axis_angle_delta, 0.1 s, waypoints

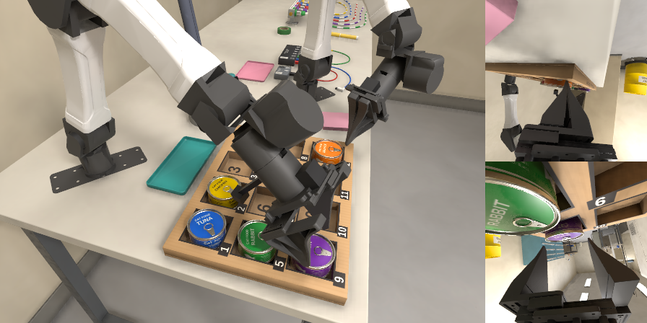R 487 -62 58, 68 34 -65, -44 90 0, 75. L 316 205 36, 12 -79 -61, 99 15 0, 0. Camera 664 -295 447, -65 40 -64, 53 85 -1

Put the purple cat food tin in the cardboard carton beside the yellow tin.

right position: 0.1 0.1 -1.5; rotation: -0.57 0.77 -0.28 0.4
left position: 0.1 0.1 0.0; rotation: 0.78 0.60 0.21 0.9
